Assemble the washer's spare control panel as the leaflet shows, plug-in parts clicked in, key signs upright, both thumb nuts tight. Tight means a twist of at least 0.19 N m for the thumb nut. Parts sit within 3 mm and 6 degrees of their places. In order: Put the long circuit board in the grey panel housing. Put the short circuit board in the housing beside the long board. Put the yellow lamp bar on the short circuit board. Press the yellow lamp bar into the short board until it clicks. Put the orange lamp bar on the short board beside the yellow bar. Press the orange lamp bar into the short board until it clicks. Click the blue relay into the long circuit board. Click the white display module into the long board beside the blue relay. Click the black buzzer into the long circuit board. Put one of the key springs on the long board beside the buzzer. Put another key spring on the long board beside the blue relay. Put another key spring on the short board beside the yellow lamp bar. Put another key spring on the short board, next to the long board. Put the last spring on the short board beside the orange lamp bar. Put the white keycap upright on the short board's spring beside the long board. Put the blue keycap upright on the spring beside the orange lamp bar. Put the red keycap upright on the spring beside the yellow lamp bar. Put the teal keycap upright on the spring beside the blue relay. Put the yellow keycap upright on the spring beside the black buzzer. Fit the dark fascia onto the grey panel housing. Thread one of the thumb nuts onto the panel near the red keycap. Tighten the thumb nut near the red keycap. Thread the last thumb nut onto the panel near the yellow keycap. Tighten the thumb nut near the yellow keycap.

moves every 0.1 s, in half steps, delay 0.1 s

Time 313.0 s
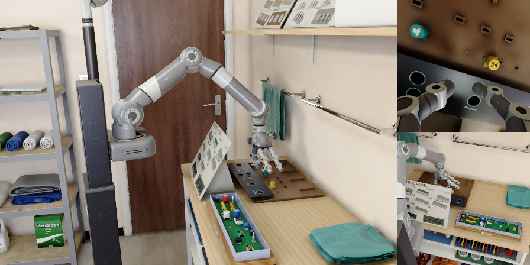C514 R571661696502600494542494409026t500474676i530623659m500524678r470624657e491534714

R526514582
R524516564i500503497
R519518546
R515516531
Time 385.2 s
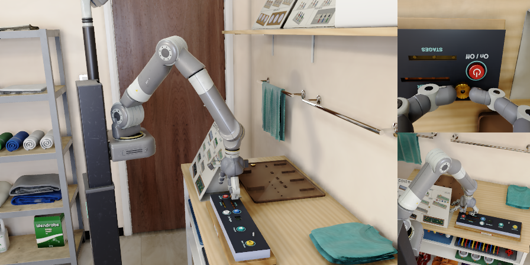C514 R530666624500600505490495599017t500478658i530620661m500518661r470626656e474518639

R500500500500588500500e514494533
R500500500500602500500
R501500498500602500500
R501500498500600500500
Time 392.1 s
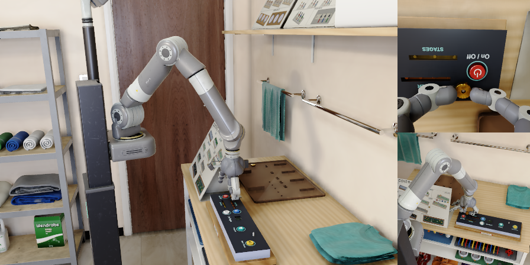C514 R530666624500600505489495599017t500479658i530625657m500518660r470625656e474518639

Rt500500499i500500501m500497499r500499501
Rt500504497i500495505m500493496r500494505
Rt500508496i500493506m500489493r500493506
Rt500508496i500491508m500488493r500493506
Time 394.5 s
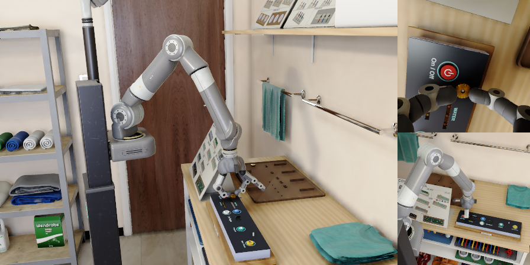C514 R530666624505600501597495522016t500479658i530626655m500517661r470626655e480516653

R499502497500604500500
R499502497500602500500
R498502499500602500500
R498502499497604501500
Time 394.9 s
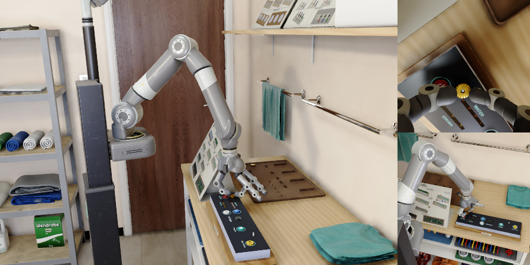C514 R530666624505600498584495445016t500479658i530626655m500517661r470626655e485517665

R498502499499604502500
R498502499500604500500
R498502499500604500500
R498502499499604502500
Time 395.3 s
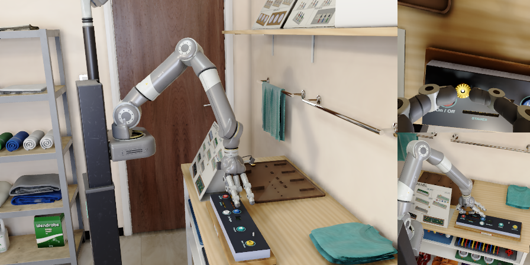C514 R530666624501600495518495402016t500479658i530626655m500517661r470626655e490522678

R498502499499602502500
R498502499498602499500
R498502499498604499500
R498502499500604500500
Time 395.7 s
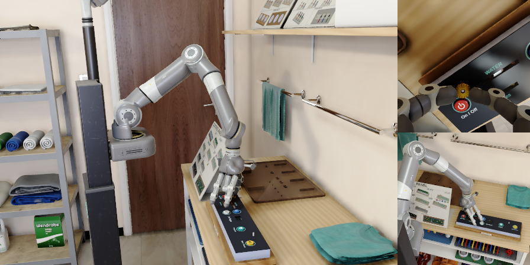C514 R530666624497600496442495419016t500478658i530626655m500517661r470626655e496530689

R498502499499602502500
R498502499499602502500
R498502499500596500500
R498502499500558500500
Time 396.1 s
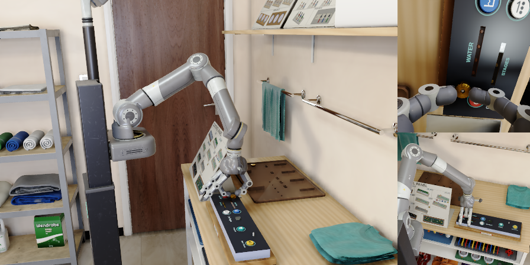C514 R530666624495600499401495485016t500478658i530626655m500517661r470626655e500540698

R498502499500518500500
R498502499500502500500
hold
Rt500507496m500489494
Rt500502499m500496498
R498502499500490500500t500499500m500501500
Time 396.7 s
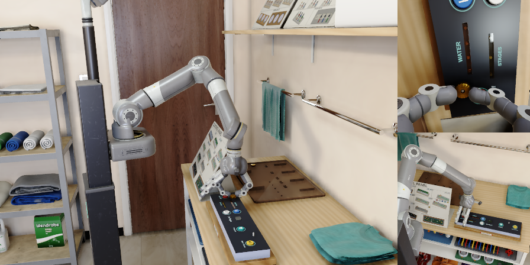C514 R530666624495600500400495502016t500478658i530626655m500517661r470626655e502543700

R498502499500452500500t500498500m500502500
R500500500500410500500t500496500m500504500
R500498500500394500500t500495500m500505500
R500498500500392500500m500504500
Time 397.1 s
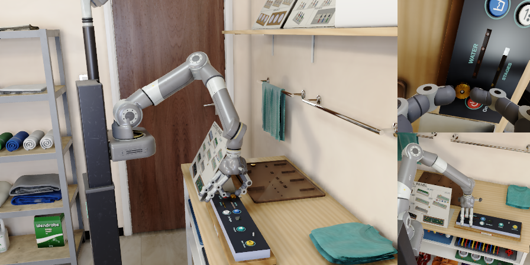C514 R530667624496600498410495456021t500476658i530626655m500520661r470626655e500538697

R503500499500392500500t500499500i500499501m500503500r500499501e479460464
R500500500500392500500t500501500
R500500500500392500500r500499501
R500498500500392500500
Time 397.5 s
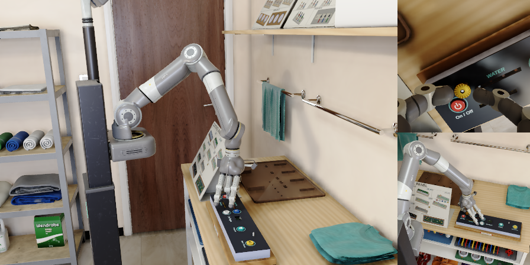C514 R530667623499600495474495403026t500474658i530625656m500523661r470626656e495529688

R500498500500392500500
R502498501500392500500
R500500500500392500500
R500500500500392500500
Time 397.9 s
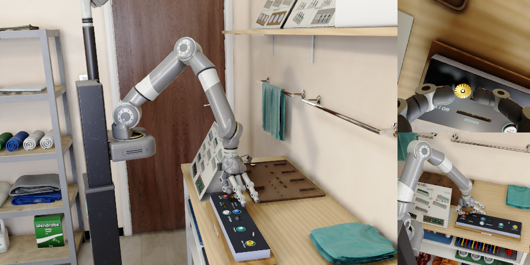C514 R530666624503600496556495417026t500474658i530625656m500523661r470625656e489521675

R500498500500392500500
R500498500500392500500
R500500500502392501500
R500500500502400501500
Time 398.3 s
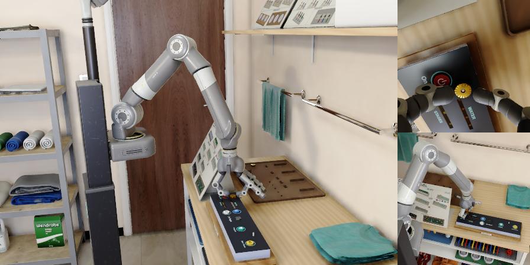C514 R530666624505600499599495488026t500474658i530625656m500523661r470625656e483517662

R500500500501440498500
R500500500501482498500
hold
hold
